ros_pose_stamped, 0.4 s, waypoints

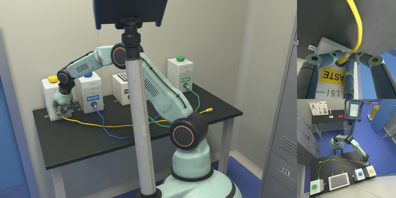R 563 382 850, 38 19 -91, -11 98 16, 9, tips 0 -16 146, 8 8 143, -3 10 142. Base. Camera -784 524 1521, 82 -39 -43, -43 -90 -1
pose: {position: {x: 0.5632, y: 0.3824, z: 0.8503}, orientation: {x: -0.039, y: 0.975, z: 0.091, w: 0.197}}
gripper: {position: 0.0092}
thumb: {thumb_x: 0.0000, thumb_y: -0.0164, thumb_z: 0.1461}
index: {index_x: 0.0077, index_y: 0.0077, index_z: 0.1432}
middle: {middle_x: -0.0032, middle_y: 0.0101, middle_z: 0.1422}
base: {forward: 0.0000, left: 0.0000, turn_left: 0.000}

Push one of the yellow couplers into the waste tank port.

pose: {position: {x: 0.5648, y: 0.3823, z: 0.8509}, orientation: {x: -0.039, y: 0.975, z: 0.091, w: 0.200}}
gripper: {position: 0.0143}
thumb: {thumb_x: 0.0000, thumb_y: 0.0097, thumb_z: 0.1307}
index: {index_x: -0.0157, index_y: -0.0093, index_z: 0.1241}
middle: {middle_x: 0.0148, middle_y: -0.0081, middle_z: 0.1244}
base: {forward: 0.0001, left: 0.0000, turn_left: 0.000}
